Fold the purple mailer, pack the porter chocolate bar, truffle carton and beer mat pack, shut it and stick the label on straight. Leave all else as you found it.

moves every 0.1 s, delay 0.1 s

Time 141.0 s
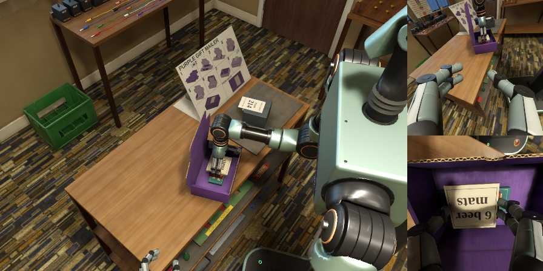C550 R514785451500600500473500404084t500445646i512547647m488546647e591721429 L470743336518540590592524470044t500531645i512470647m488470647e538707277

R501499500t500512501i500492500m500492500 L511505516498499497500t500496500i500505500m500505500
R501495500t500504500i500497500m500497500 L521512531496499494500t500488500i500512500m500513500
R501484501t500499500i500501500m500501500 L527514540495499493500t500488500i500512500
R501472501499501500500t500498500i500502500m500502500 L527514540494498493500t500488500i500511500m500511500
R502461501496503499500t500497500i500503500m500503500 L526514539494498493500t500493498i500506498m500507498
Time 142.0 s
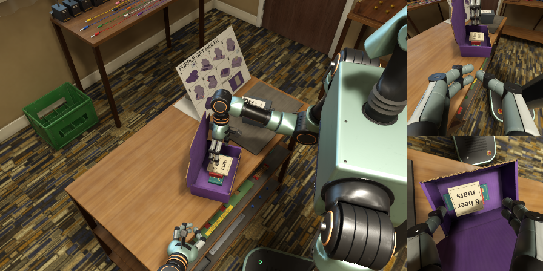C550 R515762450502596473453477415104t500437646i512558647m488558647e590719443 L490755367523550584596501472000t500507642i512492644m488493644e552718297

R505480499468525493500t500501500 Lt500509504i500494503
R505480497467527493500 L501499498
R506479496464529493500
R507478496461530493500 Lm500499500
R507478497460531492500
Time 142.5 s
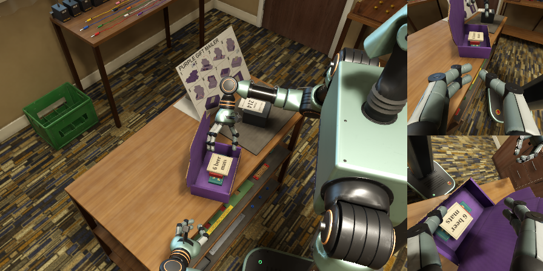C550 R517751448487565425419449469104t500439646i512560647m488560647e598711465 L491756368524550583596500473011t500515645i512486647m488487647e554719300

R507478497460532492500
R507478495459533492500
R506484496470524494500
R503493498486512497500
hold
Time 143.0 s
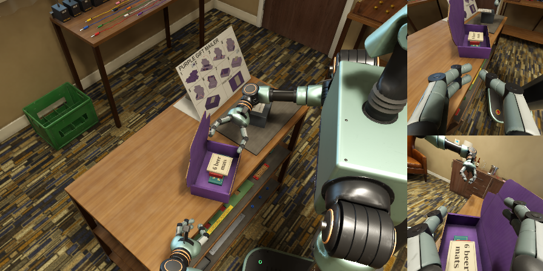C550 R519741446452518414416463539104t500439646i512560647m488560647e617705470 L491756368524550583596500473012t500515645i512486647m488486647e554719300

hold
hold
R501499499
R502498498
R502498497 L502499497
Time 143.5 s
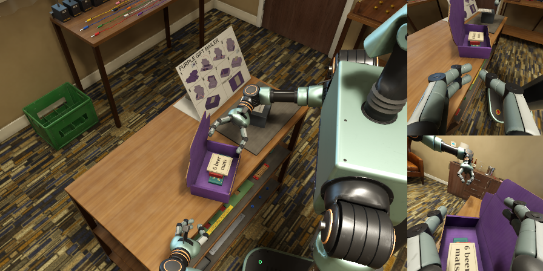C550 R518741446451517415416463541104t500439646i512560647m488560647e618705470 L491756369524550583596500473012t500515645i512486647m488486647e554719300

R502499497
L501499498
hold
hold
hold
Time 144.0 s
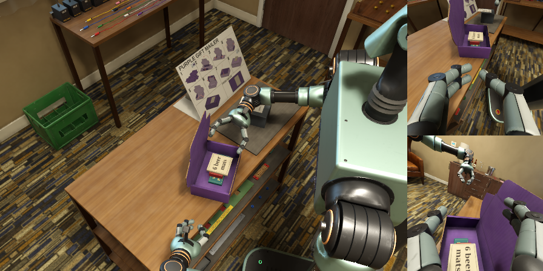C550 R519741445451517415416463541104t500439646i512560647m488560647e619705470 L491756368524550583596500473012t500515645i512486647m488486647e554719299

B499494500
B497482500
B494467501
B491455501
B490444500
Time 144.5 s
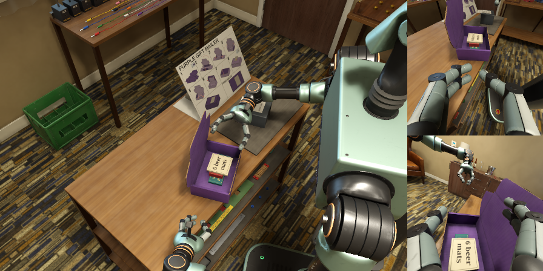C550 R522740451451518415416463540104t500439646i512560647m488560647e621705476 L494756374524550583596500473012t500515645i512486647m488486647e557719305

B489439500
B489437500
B489440500
R499498496 B490445500
B491455501
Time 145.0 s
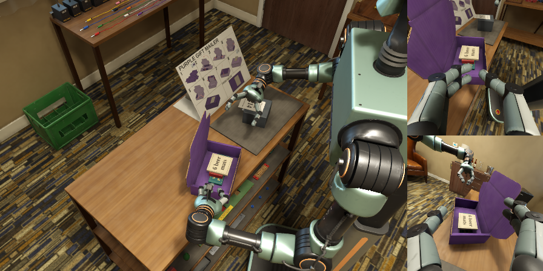C550 R537741482451517414416463541104t500439646i512560647m488560647e635705504 L509756405523551583596500473012t500515645i512486647m488486647e571719333

B494466501
B497480500
hold
hold
hold
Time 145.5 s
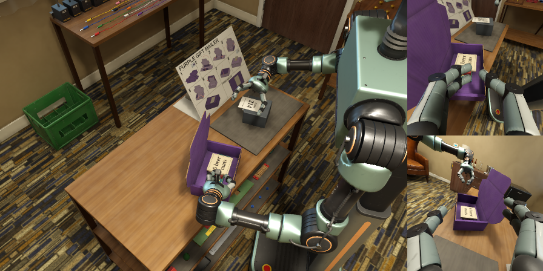C550 R542741493451517414416463540104t500439646i512560647m488560647e642705517 L515756416523551583596500473012t500515645i512486647m488486647e577719347

hold
hold
hold
hold
hold
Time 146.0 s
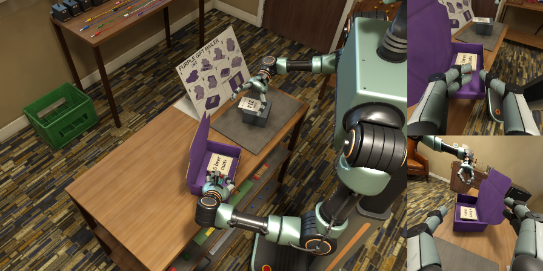C550 R542740493451517414416463540104t500439646i512560647m488560647e641705517 L514756416523550583596500473012t500515645i512486647m488486647e577719347

hold
R478499499500499503500t500504500i500497500m500497500 L500509520
R456498500499497506500t500512500i500488500m500488500 L500518543
R443498501498496507500i500488500m500488500 L499522556
R443499502498496506500t500508500i500488500m500488500 L498523553500501500500
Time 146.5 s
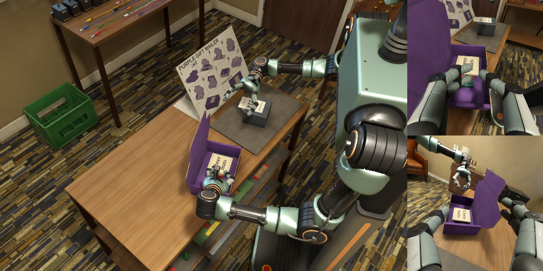C550 R530740493453514413417459539090t500446646i512553647m488553647e631709514 L514761426523550583596500473012t500515645i512486647m488486647e577720355

R445498500499497506500t500505500i500488500m500488500 L500526542
R450497494499497506500t500504500i500488500m500488500 L503528527
R462497480500498504500t500506500i500488500m500488500 L505530516
R474497467t500508500i500488500m500488500 L504530508
R484499461501500500500t500509500i500495500m500495500 L502525502
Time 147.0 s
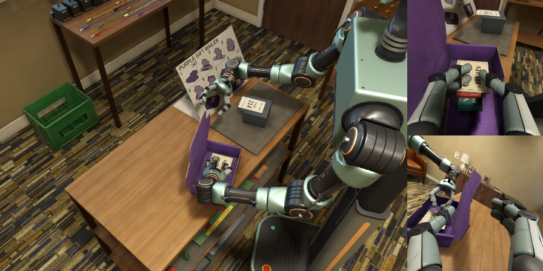C550 R505740489457507410419453535063t500455646i512535647m488535647e599710507 L515776444525550583596500472012t500515645i512486647m488486647e572718371

R485499459501501502500t500511500i500495500m500495500 L502520500
R486500465504503506500t500512500i500497500m500497500 L500511499
R487500474508506512500t500506499i500493499m500493499 L502509498
R488499486513509522500t500503500i500498500m500498500 Lm500496502
R490499495517510529500t500508498i500495499m500495499 Lm500495503
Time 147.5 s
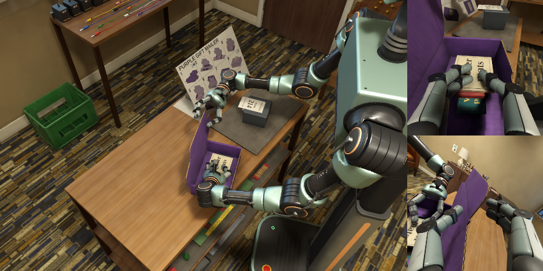C550 R497740472451508413428440535041t500469645i512527646m488527646e597714496 L514781445524549584596502472010t500515645i512486647m488489644e567717373

R495499498520506532500t500502500i500501500m500501500
R499500497521502533500m500502500 Lm500494504
R503501495523499533500 Lm500493504
R506504494523497533500i500501500 Lm500492504
R507508494524497534500t500498501i500499500 Lm500491504
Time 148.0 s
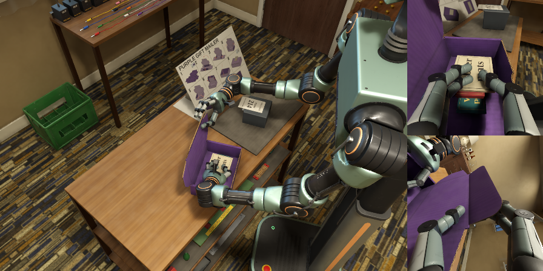C550 R496739470441507419476403509039t500473645i512530647m488528646e603717492 L514781445523549584596502472010t500515645i512486647m488489645e567717373

R507512494524497533500i500497500
R507518494521498529500t500494502i500495500 Lm500491504
R506524495517498523500t500492502i500493500 Lm500490505
R502528497t500491502i500492499
R496530500502500501500t500491502i500490499 Lm500489505
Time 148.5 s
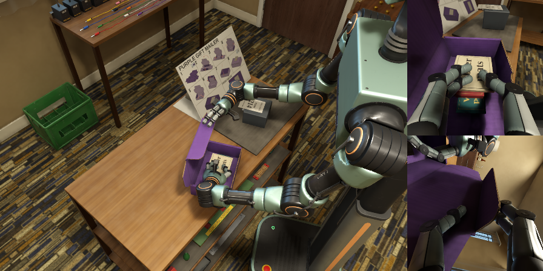C550 R500746468442506419525406475039t500475645i512534647m488528646e605718490 L514781445523549584596502472011t500515645i512486647m488488645e567717373

R492530502496501491500t500491501i500489498 Lm500489505
R490529504490502484500t500491501i500489498m500498500 L502509498m500488505
R490524505484502475500i500490498m500494499
R492518506481502471500t500503499i500497499m500495499
R494510505486502478500t500511498i500498499m500490498 Lm500487504
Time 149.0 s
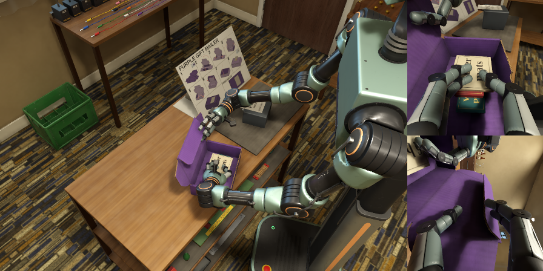C550 R497758469441506419501400491046t500467646i512523646m488536647e595715491 L515781445524549584596502472011t500515645i512486647m488488646e567717373

R498505503494501490500t500519495i500495498m500484497
Rt500520493i500490497m500480495 Lm500486504
R502500503500500499500t500493502i500506502m500492500
R508490510504500504500m500496500 Lm500485505
R517481519507499509500t500486504
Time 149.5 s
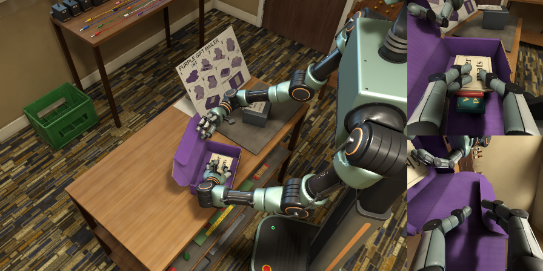C550 R497759470441507419489401499028t500480643i512522645m488528646e592713492 L515781445524549584596502472011t500515645i512486647m488488646e568717373

R527481533504499506500m500498500
R533487545499500499500 Lm500484505
R535491553496501495500m500497500
R532492550495500495500m500499500 Lm500484505
R520495531496500496500m500501500
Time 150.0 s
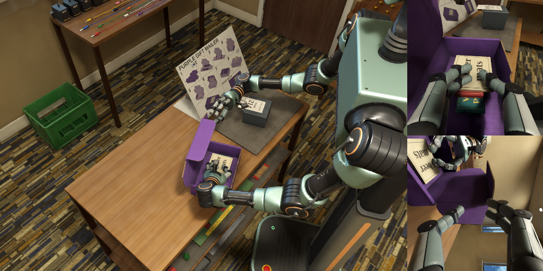C550 R512752490441508420493400496039t500471645i512528647m488527647e609715502 L515781445524549584596502472011t500515645i512486647m488487646e568717373

R507498511498500498500 Lm500483505
hold
R498500499
Lm500482505
R498502501503499499500t500504500i500495500m500495500 L502508498t500504500i500496500m500478504
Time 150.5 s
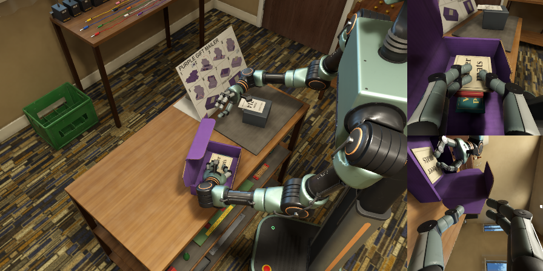C550 R515751495441507419490400498040t500471645i512528647m488528647e612713507 L515781445524549584596502472011t500515645i512486647m488487646e568717372

R494513502515496493500t500512500i500487500m500488500 L503501496t500513500i500487500m500467503
R488524505529494487500t500512500i500487500m500488500 L503493494499500501500t500520500i500479500m500457500
R478525508529496486500t500503499i500497499m500497499 L496486495503502516500t500525500i500475500m500449495
R470520508522500489500t500512496i500490497m500490497 L491482496507505534500t500526500i500473500m500470494
R467515505513502493500t500502499i500498499m500498499 L490483496509506544500t500524500i500476500m500491499
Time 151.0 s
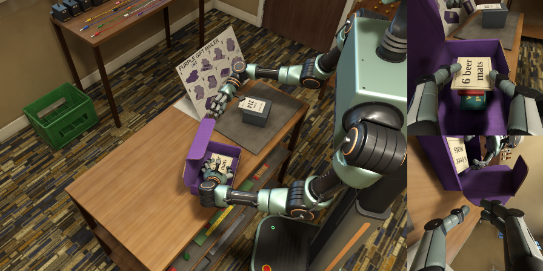C550 R508761498450542424476409465019t500481645i512517646m488518646e607712508 L514777443518550585594515470069t500539646i512463647m488441646e572718371

R466511500508501496500t500511496i500490497m500491497 L489484496510507547500m500505502
R474506486501495500500t500517492i500485494m500486494 L488489497509506540500
R482503472497489502500t500520490i500483493m500484493 L488495499507504531500m500505501
R493501474496491502500t500493504i500504503m500505503 L488504500504502517500
R502499485497496502500t500487507i500510505m500509505 L489510501502501507500
